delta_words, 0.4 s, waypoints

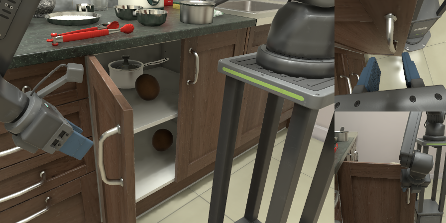R -157 289 449, 56 73 40, 58 0 -81, 41. Camera 1052, 1 45 89, 100 -3 0

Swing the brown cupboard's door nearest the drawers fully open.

R left 18 up 20 near 11 tipnear 2 ccw 2 tipleft 3 open 52
